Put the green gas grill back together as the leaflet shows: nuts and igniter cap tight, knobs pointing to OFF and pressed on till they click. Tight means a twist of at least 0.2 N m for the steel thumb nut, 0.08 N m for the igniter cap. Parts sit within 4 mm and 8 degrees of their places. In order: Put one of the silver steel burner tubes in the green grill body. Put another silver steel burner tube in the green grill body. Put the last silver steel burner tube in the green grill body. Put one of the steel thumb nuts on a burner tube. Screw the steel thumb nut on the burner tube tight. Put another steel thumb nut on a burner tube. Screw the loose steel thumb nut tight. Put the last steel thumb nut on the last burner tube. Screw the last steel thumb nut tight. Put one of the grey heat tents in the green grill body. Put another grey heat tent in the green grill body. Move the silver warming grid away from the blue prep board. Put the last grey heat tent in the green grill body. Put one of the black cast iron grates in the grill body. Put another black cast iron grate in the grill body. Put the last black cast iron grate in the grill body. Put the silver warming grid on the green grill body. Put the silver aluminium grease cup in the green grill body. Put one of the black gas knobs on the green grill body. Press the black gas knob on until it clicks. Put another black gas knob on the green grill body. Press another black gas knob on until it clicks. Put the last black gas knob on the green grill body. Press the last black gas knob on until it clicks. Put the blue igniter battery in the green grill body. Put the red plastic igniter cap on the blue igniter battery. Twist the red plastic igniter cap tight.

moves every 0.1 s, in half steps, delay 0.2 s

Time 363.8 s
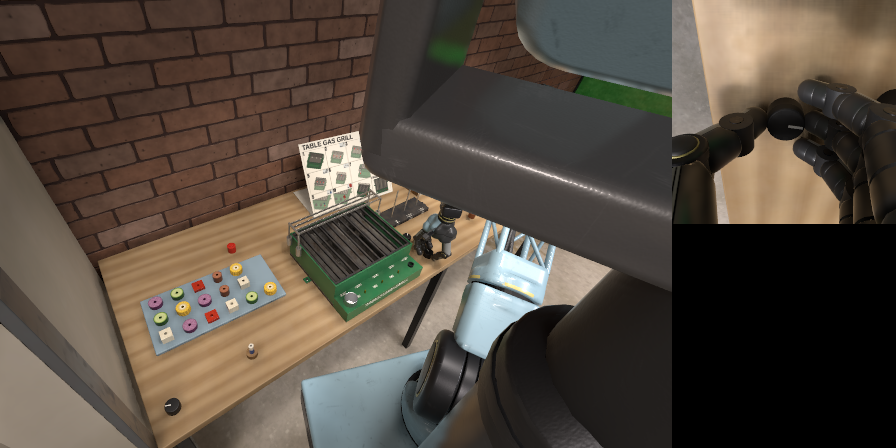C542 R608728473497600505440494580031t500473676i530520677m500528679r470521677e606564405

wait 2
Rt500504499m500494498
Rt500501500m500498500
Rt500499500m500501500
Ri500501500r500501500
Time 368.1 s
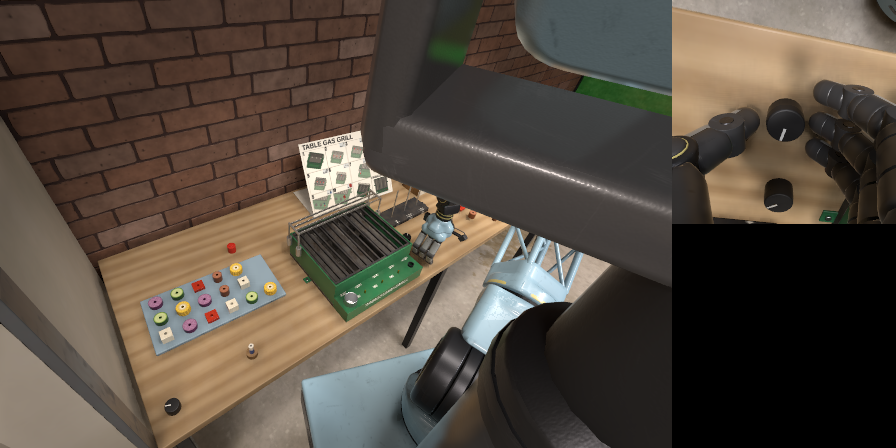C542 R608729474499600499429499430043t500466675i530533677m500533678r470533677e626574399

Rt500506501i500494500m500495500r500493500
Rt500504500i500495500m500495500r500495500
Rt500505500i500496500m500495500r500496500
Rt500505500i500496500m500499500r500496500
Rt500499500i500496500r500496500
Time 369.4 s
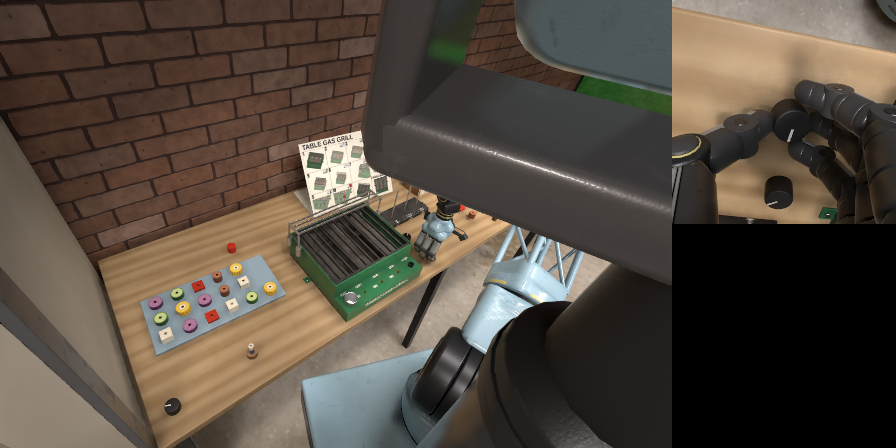C542 R608727474499600499429499430029t500480673i530516675m500532679r470515675e626572398

R475396480499498502500t500505499i500503501m500483496r500503502e497432453
R463398465t500503499i500504501m500484496r500504501e484424453
R441414448498498501500t500502499i500504501m500486496r500504501e473424456
R425436435496496501500t500502500i500504501m500487497r500504501
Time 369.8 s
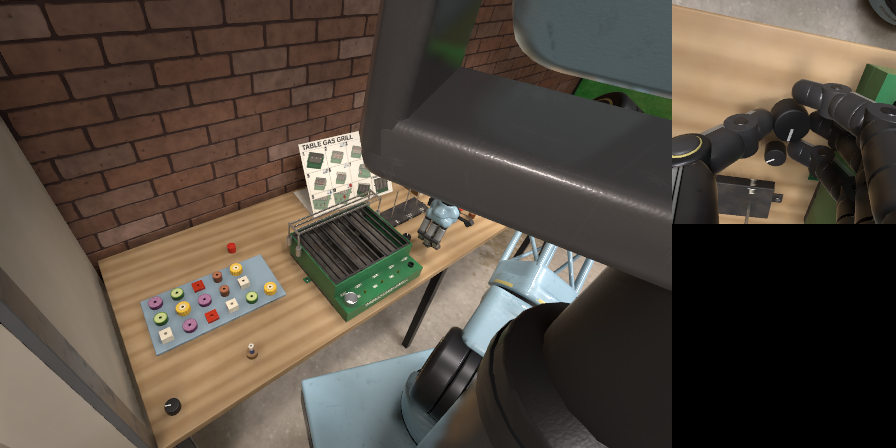C542 R605708472499600500429499429030t500479674i530516675m500532680r470515675e625559390

R414462425m500485496
R409482423497496503500t500507498i500500501r500500501
R405494419497494503500i500499500r500499500
R407500419
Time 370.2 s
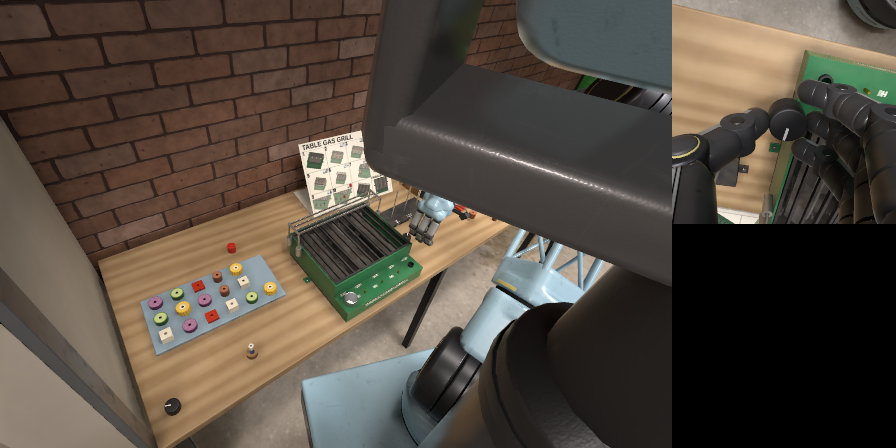C542 R590693459499600499431498428031t500474676i530520676m500529679r470519677e618544381

R407500419498496501500t500508498m500489497
R407500419498494501500t500507498
R407504419497494503500t500506498i500501500
R410512420497496503500r500501500
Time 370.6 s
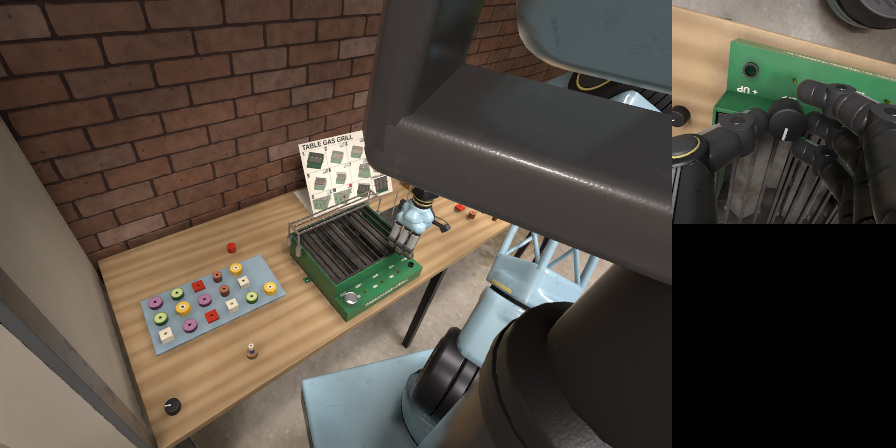C542 R570693442498600498433497426031t500475676i530519677m500528679r470519677e607534378

R414526425497496503500
R419538430m500488496
R441554448498496501500
R466562468t500507498i500499500m500487496r500499500
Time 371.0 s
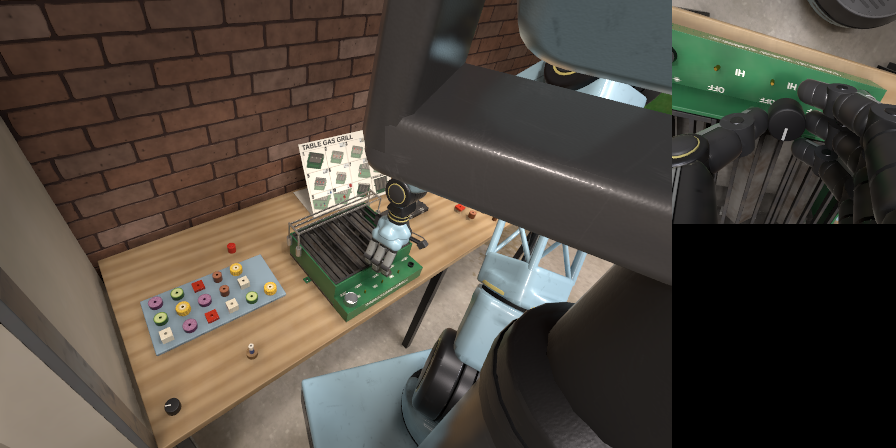C542 R551695425497600497436496423031t500474676i530520677m500528679r470519677e594530379

R483556486t500509498
R495540497
R500520500i500499500r500499500
R502506499t500508498m500489497
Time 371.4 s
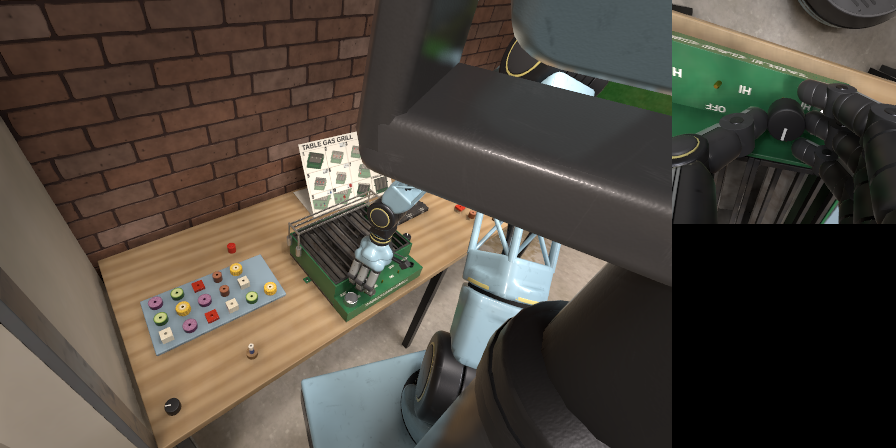C542 R542708417497600496437495422031t500474676i530520677m500528679r470519677e583534388

Rt500507498i500501500r500501500
Rt500506498m500490497
Rt500504499i500502501m500491498r500502501
R499504502
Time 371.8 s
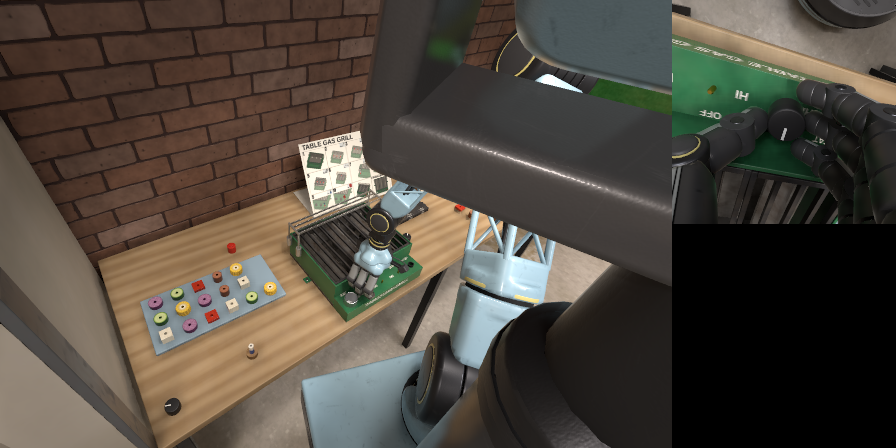C542 R542710417497600496437495422031t500474676i530519677m500528679r470519677e582536390

R499508504m500490497
R499510502500498500500m500491498
R500508500e502506506
Ri500501500e501504504
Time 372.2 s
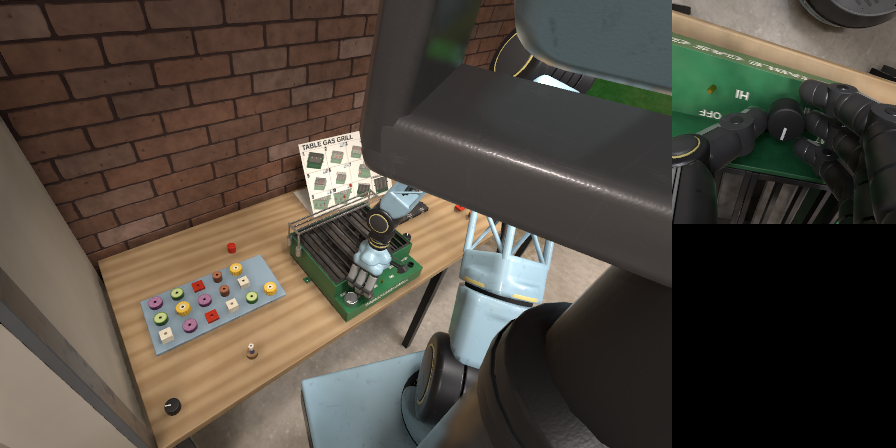C542 R542711417497600496438495422031t500473676i530521677m500528679r470520678e582537391

R500504500t500504499r500501500
R500506500m500492498
R500506500
R500504500
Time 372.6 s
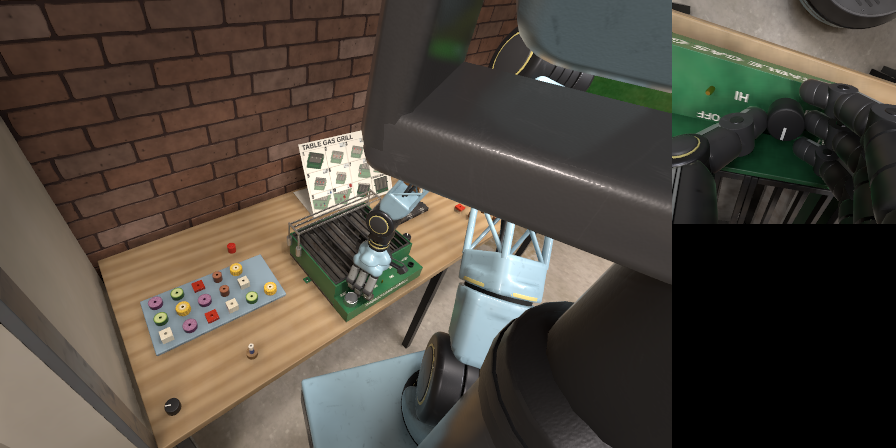C542 R542713417497600496438495422031t500473676i530522677m500528679r470521678e581538392

R500504500m500491498
R500506500
R500508500
R500510500m500492498
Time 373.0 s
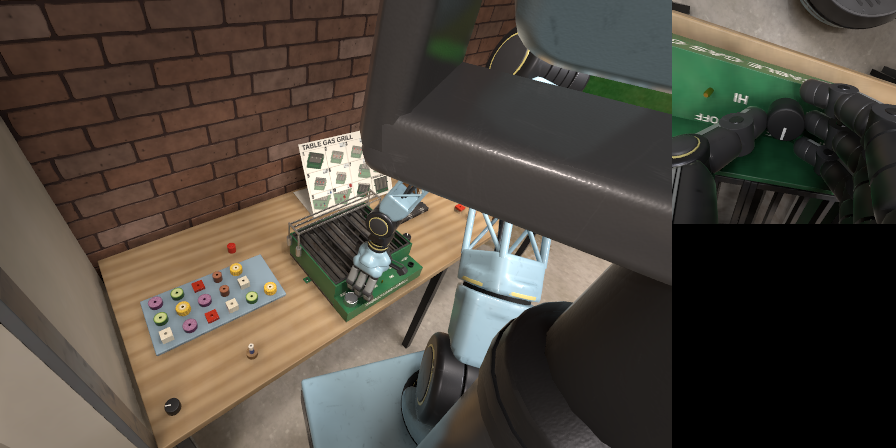C542 R542714417497600496438495422031t500473676i530522678m500528679r470521678e581538393

R500510500
hold
hold
R500500500
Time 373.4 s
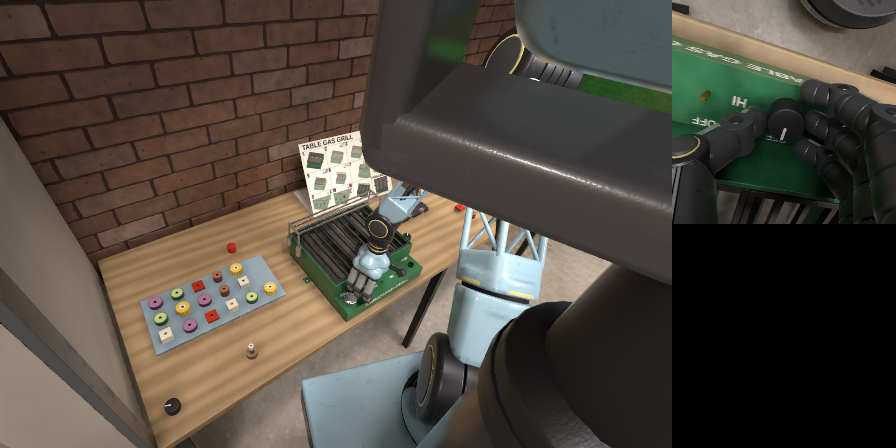C542 R542716417497600496438495422031t500473676i530522678m500528679r470521678e580540395

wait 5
Rt500502499m500496499
Rt500501500m500499500
Rt500499500i500501500m500501500r500501500
hold
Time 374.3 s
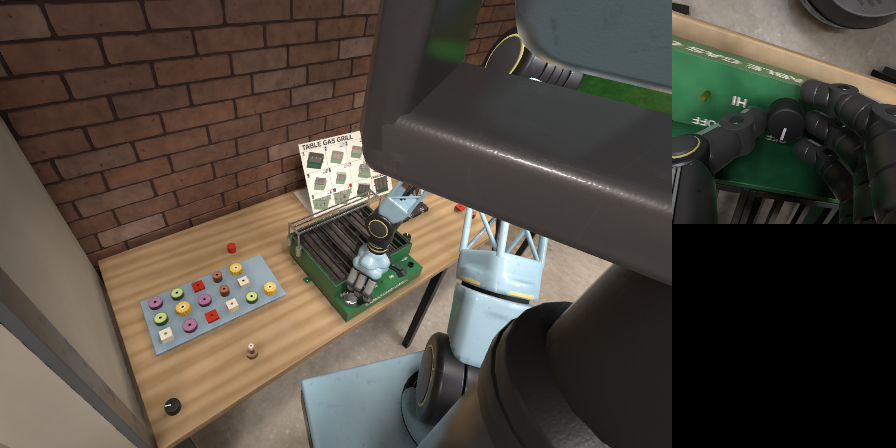C542 R542716417497600496438495422032t500473676i530522678m500528679r470521678e580540395

Rt500499500i500502500m500501500r500502500
Rt500498500i500502500m500501500r500502500
Rt500494500i500506500m500505500r500506500
Rt500492499i500508500m500507499r500509500
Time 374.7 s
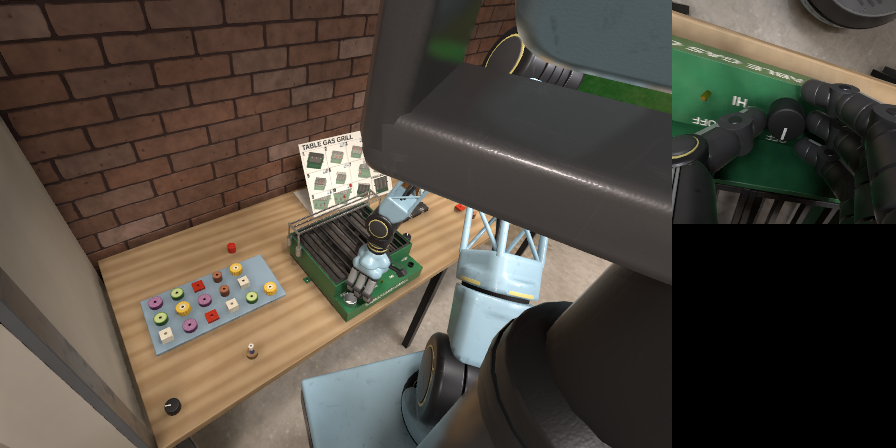C542 R542716417497600496438495422034t500472677i530523678m500529679r470522678e580540395

Rm500508499
Rt500497499
Rt500500499m500507500
Rt500501500r500503500
